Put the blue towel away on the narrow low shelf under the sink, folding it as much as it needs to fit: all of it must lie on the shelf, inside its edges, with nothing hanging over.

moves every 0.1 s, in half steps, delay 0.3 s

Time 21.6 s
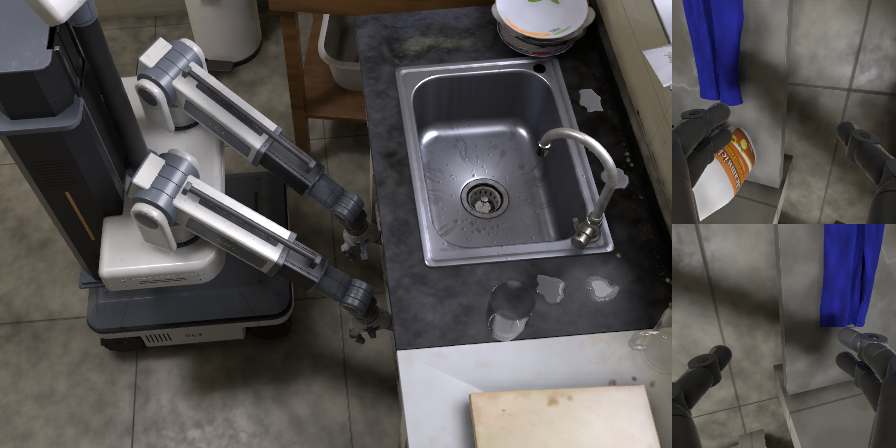C559 R510973452524597501597476506090t500446645i512553647m488553646e475902460 L507973513524597502403524494090t500554645i512447647m488447646e472903524

hold
hold
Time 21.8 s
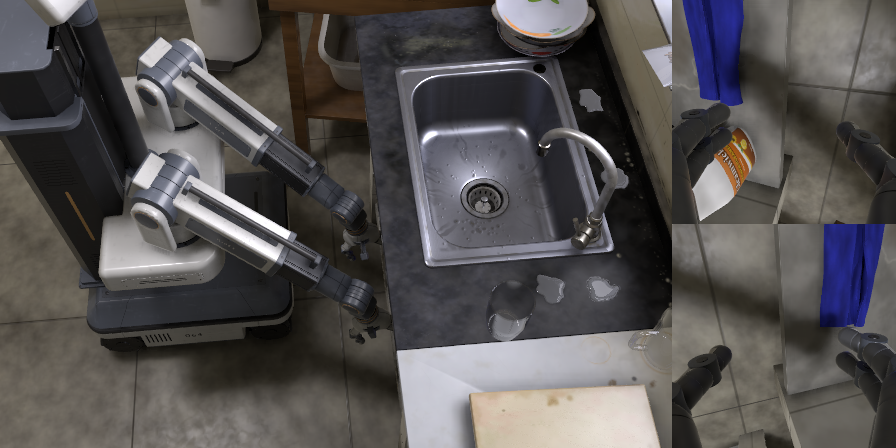C559 R510973452524597501597476506090t500446645i512553647m488553646e475902460 L507973513524597502403524494090t500554645i512447647m488447646e472903524

hold
hold
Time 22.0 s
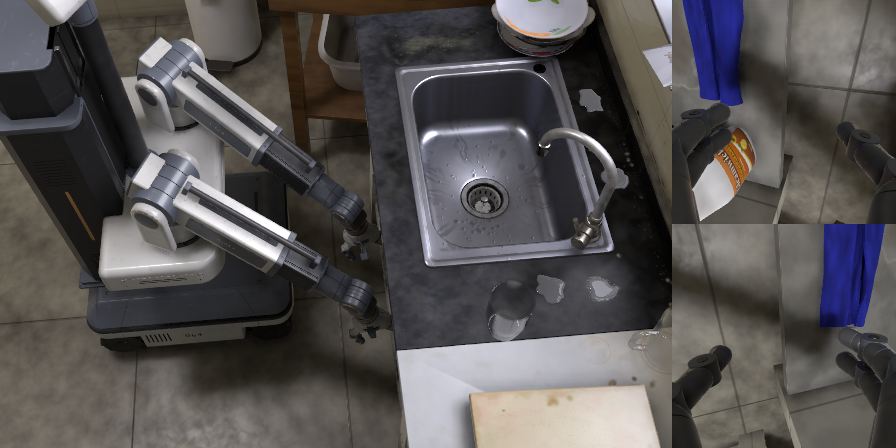C559 R510973452524597501597476506090t500446645i512553647m488553646e475902460 L507973513524597502403524494090t500554645i512447647m488447646e472903524

hold
hold
